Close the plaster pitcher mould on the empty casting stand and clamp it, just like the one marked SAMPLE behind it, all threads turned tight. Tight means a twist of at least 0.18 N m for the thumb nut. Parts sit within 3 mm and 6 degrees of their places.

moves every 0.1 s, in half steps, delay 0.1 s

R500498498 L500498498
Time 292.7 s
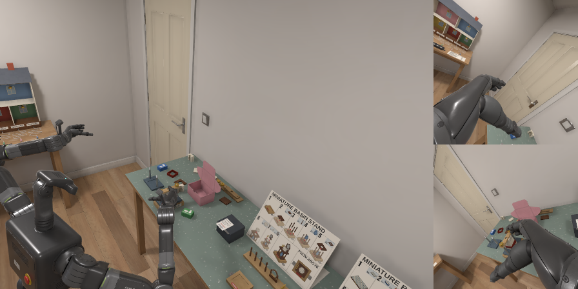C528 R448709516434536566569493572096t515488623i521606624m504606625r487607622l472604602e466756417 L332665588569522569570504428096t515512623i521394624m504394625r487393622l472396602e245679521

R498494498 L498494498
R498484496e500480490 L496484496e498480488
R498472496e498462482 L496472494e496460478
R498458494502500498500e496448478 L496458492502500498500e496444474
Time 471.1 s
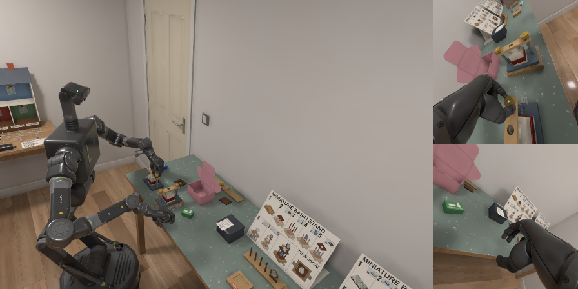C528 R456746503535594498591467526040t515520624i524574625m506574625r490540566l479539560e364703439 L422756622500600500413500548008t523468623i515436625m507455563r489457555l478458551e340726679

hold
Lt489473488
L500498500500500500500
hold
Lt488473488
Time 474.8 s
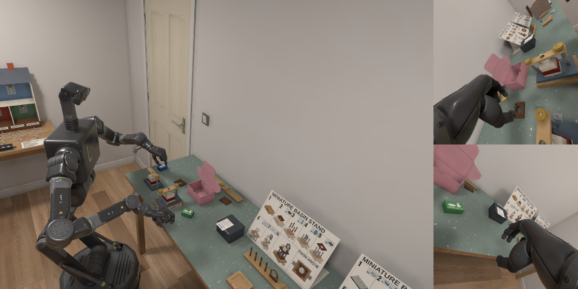C528 R456746503535594498591467526040t515520624i524574625m506574625r490540566l479539560e364703439 L430738628533594503411530534022t515479624i515427625m507457574r490460566l478461560e335725681

hold
hold
L502498500e506484514
Le512460532
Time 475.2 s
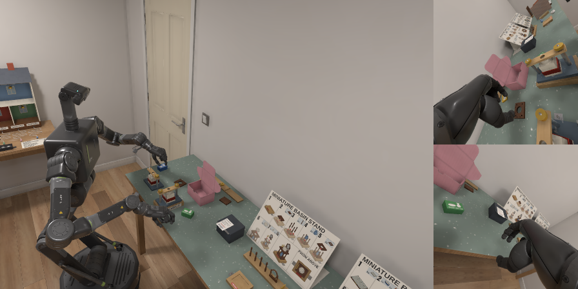C528 R456746503535594498591467526040t515520624i524574625m506574625r490540566l479539560e364703439 L430738628533594503411531534022t515479624i515427625m507457574r490460566l478461560e334725681

Le514442542
Le514438540
Le514440536
L498500500e516442530
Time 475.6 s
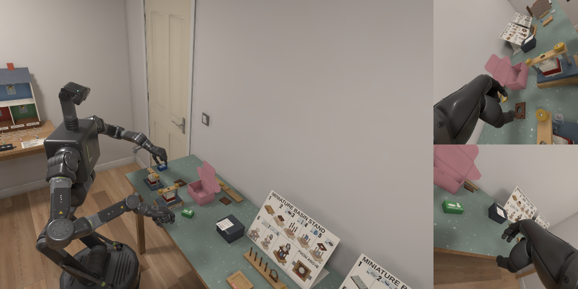C528 R456746503535594498590467526040t515520624i524574625m506574625r490540566l479539560e364703439 L430738628534594503411530534022t515479624i515427625m507457574r490460566l478461560e337716688

Le514446526
hold
Le504484508
hold
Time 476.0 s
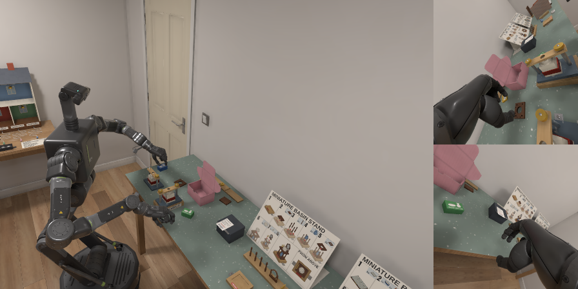C528 R456746503535594498591467526040t515520624i524574625m506574625r490540566l479539560e364703439 L430738627534594503411531534022t515479624i515427625m507457574r490460566l478461560e340706693

hold
L500498500
hold
B505499496
B516497488
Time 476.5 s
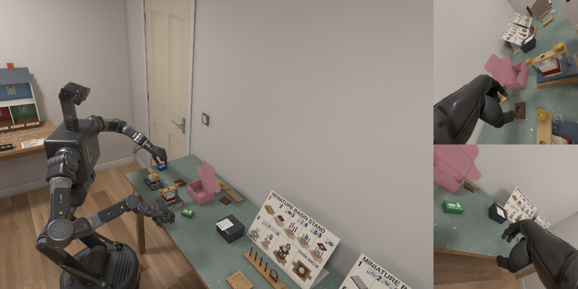C528 R456746503535594498591467526040t515520624i524574625m506574625r490540566l479539560e364703438 L430738628533594503411531534022t515479624i515427625m507457574r490460566l478461560e340705694

B529495478
B541492470
B551490463
B557488459
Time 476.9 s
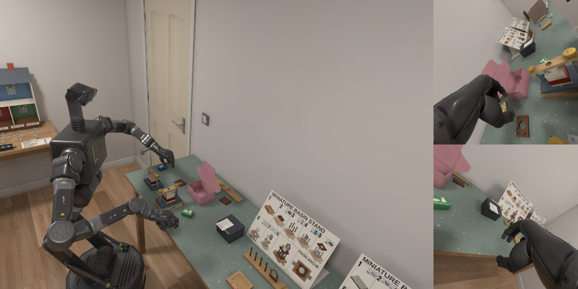C528 R464745494535594495592466520040t515520624i524574625m506574625r490540566l479539560e368704436 L447738620534594500414531540022t515479624i515427625m507457574r490460566l478461560e358705692

B559487456
L496496498500500500500 B558487456
B553489460
L494496500 B547491465
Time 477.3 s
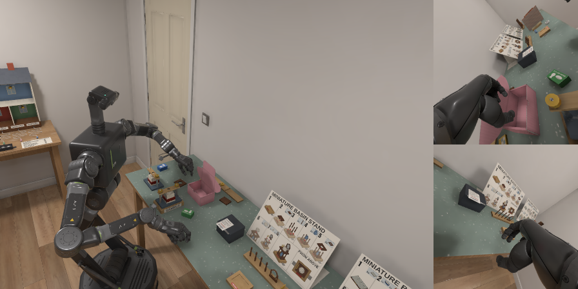C528 R480746474534594491594467509040t515520624i524574625m506574625r490540566l479539560e376703429 L479739601533594496419530551022t515479624i515427625m507457574r490460566l478461560e397705685

B536493473
B523495483
B510498493
hold
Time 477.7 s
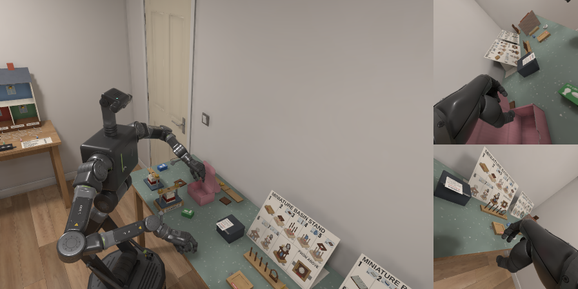C528 R487746462533594489594467502040t515520624i524574625m506574625r490540566l479539560e381703424 L495739589532594494423530556022t515479624i515427625m507457574r490460566l478461560e423705677

hold
hold
hold
hold
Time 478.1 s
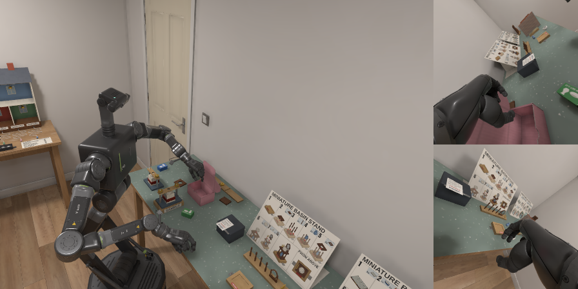C528 R486745463534594489594466502040t515520624i524574625m506574625r490540566l479539560e381703424 L493738590533594494423531556022t515479624i515427625m507457574r490460566l478461560e424705677

hold
hold
hold
L498478502496494502500
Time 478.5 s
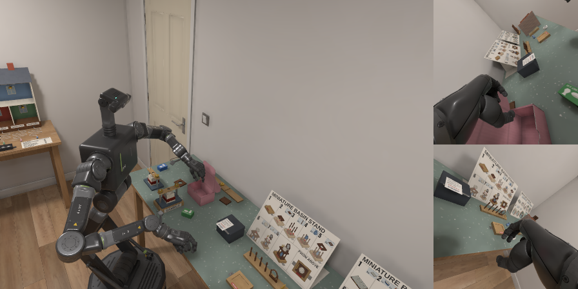C528 R487746463533594489594467502040t515520624i524574625m506574625r490540566l479539560e381703424 L494738590533594494423530556022t515479624i515427625m507457574r490460566l478461560e424705677

L502454506490488504500
L510426516486480504500
L518410526484474506500
L526406540484470506500
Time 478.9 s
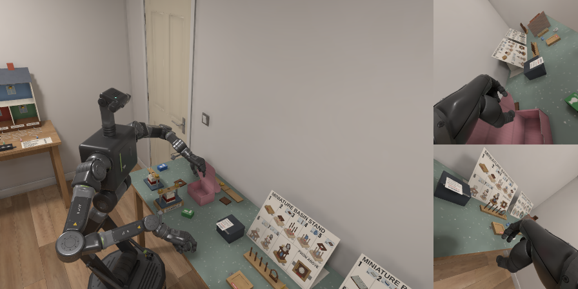C528 R486746463533594489594467502040t515520624i524574625m506574625r490540566l479539560e381703424 L495728592531594490417532546022t515479624i515427625m507457574r490460566l478461560e425703677

L534408554484468506500
L538420568488468504500
L540432578490468504500
L540444588490468506500
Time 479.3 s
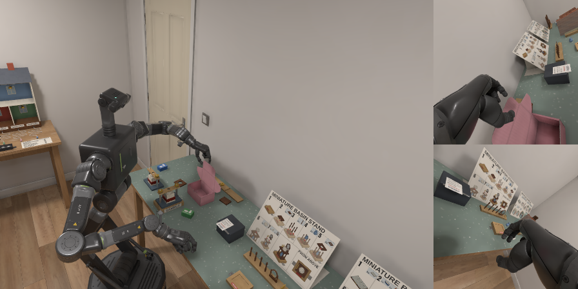C528 R486746463533594489594467502040t515520624i524574625m506574625r490540566l479539560e381703424 L502710603530594488408533523022t515479624i515427625m507457574r490460566l478461560e426695680

L537458598488468506500
L529480604486468508500
L519500604482470510500
L516520594476472512500
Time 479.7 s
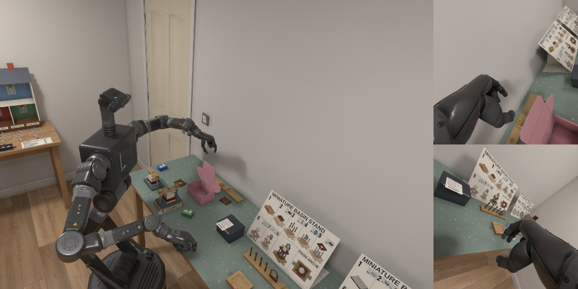C528 R486746463533594489594467502040t515520624i524574625m506574625r490540566l479539560e381703424 L509704623528595485404528498022t515479624i515427625m507457574r490460566l478461560e420687685

L514540582472476514500
L518558562472478514500
L524568546472478514500
L532576528472478516500
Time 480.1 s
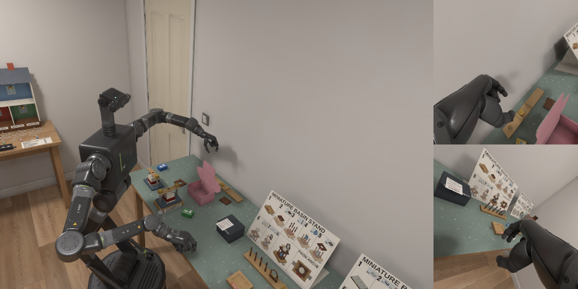C528 R486746463533594489594467502040t515520624i524574625m506574625r490540566l479539560e381703424 L512713638523593471404517477022t515479624i515427625m507457574r490460566l478461560e411678689

L538582516474480518500e526552486
L534590506482484514500
L524596500490488508500
L510608498
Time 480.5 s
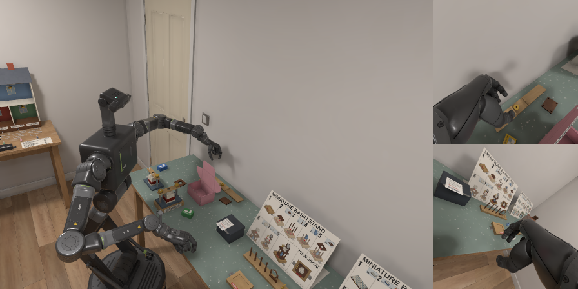C528 R486746463533594489594467502040t515520624i524574625m506574625r490540566l479539560e381703424 L519730641517589459407501464022t515479624i515427625m507457574r490460566l478461560e415687686

L506608498
L520606496500498500500
L540598494
L548588492
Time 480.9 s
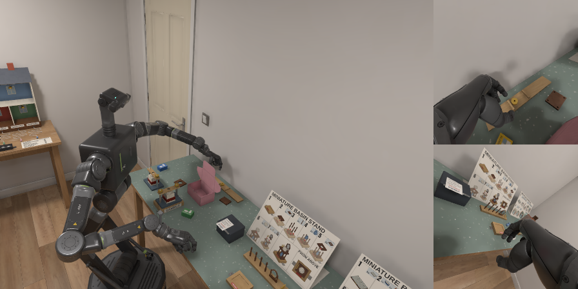C528 R486746463533594489594467502040t515520624i524574625m506574625r490540566l479539560e381703424 L522753641517589458408500462022t515479624i515427625m507457574r490460566l478461560e418698682

L546574492
L534552494
L522534496
L510514498
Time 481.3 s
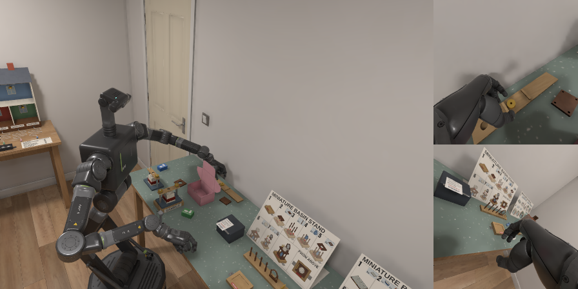C528 R487746463533594489594467502040t515520624i524574625m506574625r490540566l479539560e381703424 L531767639517589458408499462022t515479624i515427625m507457574r490460566l478461560e425710673

L502504498
hold
hold
hold
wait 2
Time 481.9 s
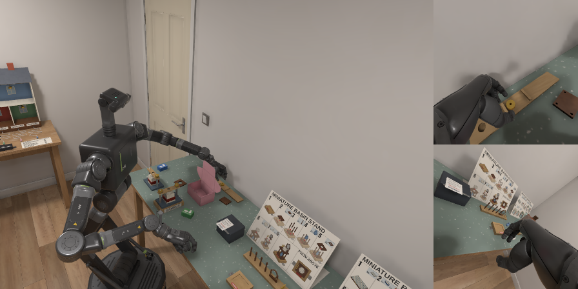C528 R486746463533594489594467502040t515520624i524574625m506574625r490540566l479539560e381703424 L532768639518589458408500461022t515479624i515427625m507457574r490460566l478461560e426712672

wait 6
L508512498
L516524496500502500500
L514530494
L508528498
L502528500
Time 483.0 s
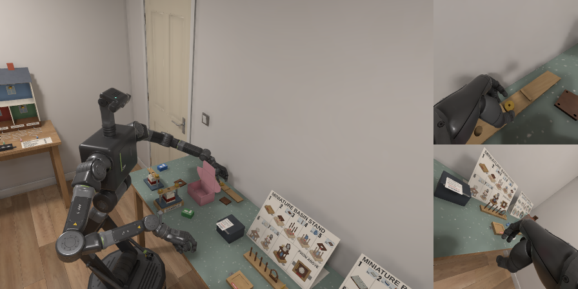C528 R486746463533594489594467502040t515520624i524574625m506574625r490540566l479539560e381703424 L534772638517589458407500462022t515479624i515427625m507457574r490460566l478461560e428714669

L498524502
L498514500
hold
hold
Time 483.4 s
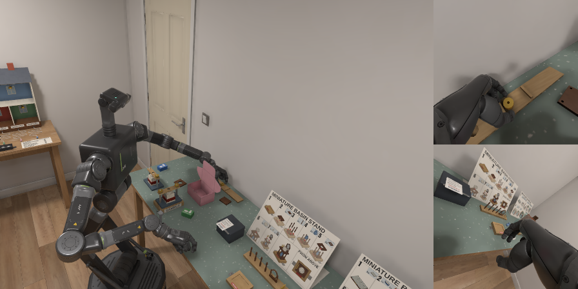C528 R486746463533594489594467502040t515520624i524574625m506574625r490540566l479539560e381703424 L534778639517589458407500462022t515479624i515427625m507457574r490460566l478461560e429716667

Lt500498500i500502500
Lt500493500i500508500
Lt500492500i500509500
Lt501496500i501504500r500500499l501500499
Lt500501500i500501500r501500500l501500500
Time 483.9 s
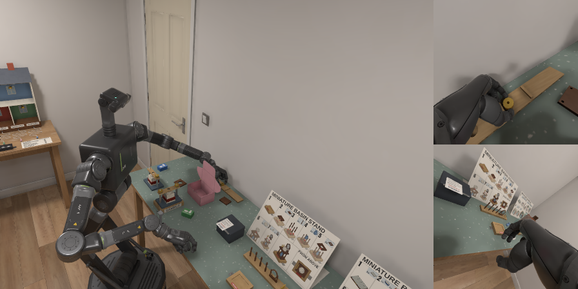C528 R486746463533594489594467502040t515520624i524574625m506574625r490540566l479539560e381703424 L534778638517589458407500462013t515474624i515433625m507457574r490460566l478461560e429716667

Lt500499500i500503499
Lt501495499i501508498m500500498r500500498l500499499
Lt501492499i501509498m500500497r500500497l501500497
Lt501492498m500500497
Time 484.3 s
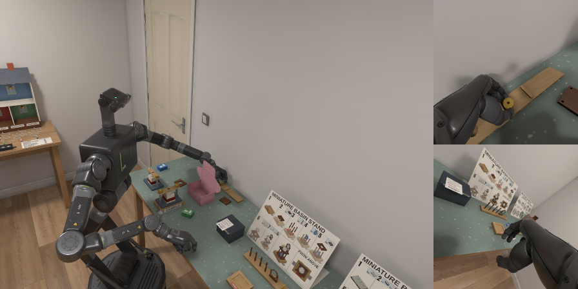C528 R486746463533594489594467502040t515520624i524574625m506574625r490540566l479539560e381703424 L534778638517589458407500462012t515473624i515436625m507457573r491460566l479461559e429716667

Lt501491498m500500497r500500497l501500497
Li501508498m500500497r500500497
Lt500492498m500500497l500500497
Lm500500497r500500497l500500498
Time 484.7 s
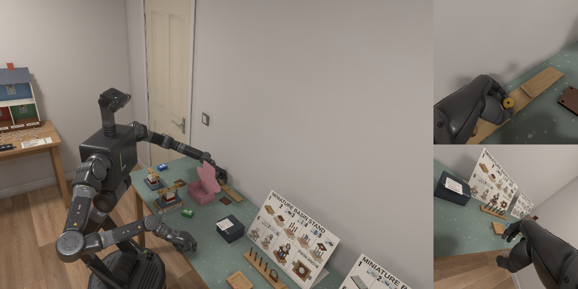C528 R486746463533594489594467502040t515520624i524574625m506574625r490540566l479539560e381703424 L534778638517589458407500462011t515472624i515436625m507457569r490460562l479461556e429716667

L498494500
L496478500m500500497r500499497l500499498
L492456500
L476432504
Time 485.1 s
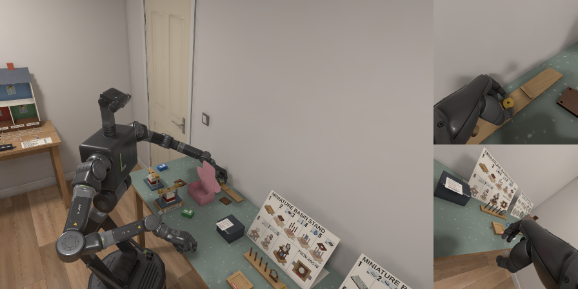C528 R487746463533594489594467502040t515520624i524574625m506574625r490540566l479539560e381703424 L534775639517589458407500462010t515472624i515437625m507457565r491460558l479460553e429715668

L458416506m500499498r499499499l500499499e466448552
L448406508
L446402508
L462394504m499499499r500499499l500499499
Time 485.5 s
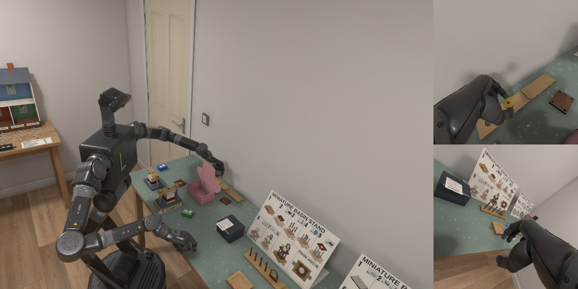C528 R486746463533594489594467502040t515520624i524574625m506574625r490540566l479539560e381703424 L526758640518589458408500462011t515472624i515437625m507456563r490459557l479459552e422706677

L480392500
L492388500500502500500
L490388500504506496500
L480390492510514490500
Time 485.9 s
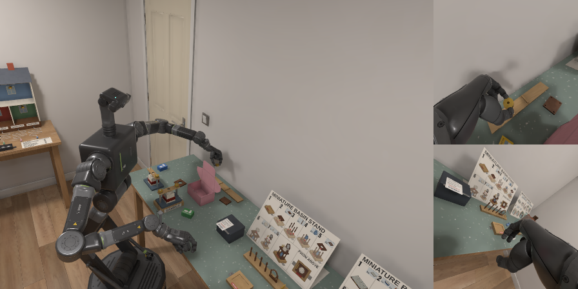C528 R486746463533594489594467502040t515520624i524574625m506574625r490540566l479539560e381703424 L522736640518589459407501462011t515472624i515437625m506455562r490458556l478458551e418694683

L474394482518520486500
L488402462522524484500
L510412444524524482500
L530430424524526484500
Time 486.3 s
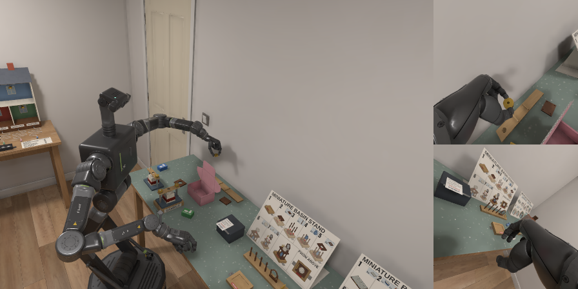C528 R486746463533594489594467502040t515520624i524574625m506574625r490540566l479539560e381703424 L519715636522592468404515477011t515472624i515437625m506455562r490458556l478458551e416686686

L536448412524526484500
L533466398522526486500
L519480392520526486500
L499498390516526488500e550524458
